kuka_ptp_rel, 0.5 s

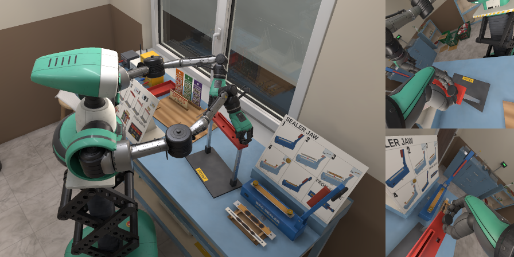R joints 98 -2 -86 49 54 -106 104, 619 -30 322, 1 0 -100, 51 -86 0, 22, tips 15 27 124, 24 64 125, 6 64 125, -10 41 57, -21 41 52. L joints 87 40 -66 63 115 -100 -80, 537 205 321, 0 -2 -100, 32 95 -2, 22, tips 16 -28 124, 24 -66 125, 6 -63 125, -10 -41 57, -21 -40 52. Torso joints 296. Base. Camera 202 -1042 1317, 14 73 -66, 99 -15 4

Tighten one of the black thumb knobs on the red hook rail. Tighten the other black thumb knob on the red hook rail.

R: PTP_REL {A1 -0.09, A2 0.98, A3 -0.01, A4 1.62, A5 -0.16, A6 0.81, A7 -1.09}
R: GRIP(7.8)
R: SET_thumb({thumb_x -2.3, thumb_y -15.2, thumb_z 5.5})
R: SET_index({index_x 1.0, index_y 7.7, index_z 2.0})
R: SET_middle({middle_x 0.7, middle_y 7.5, middle_z 3.0})
R: SET_ring({ring_x 0.1, ring_y 0.8, ring_z -1.0})
R: SET_little({little_x -0.3, little_y 1.1, little_z -0.6})
L: PTP_REL {A1 -0.20, A2 0.57, A3 0.06, A4 0.93, A5 -0.51, A6 1.21, A7 1.79}
L: GRIP(7.7)
L: SET_thumb({thumb_x -0.5, thumb_y 15.0, thumb_z 5.6})
L: SET_index({index_x 1.1, index_y -8.8, index_z 2.6})
L: SET_middle({middle_x 0.1, middle_y -5.2, middle_z 2.7})
L: SET_ring({ring_x 0.3, ring_y 0.1, ring_z 1.0})
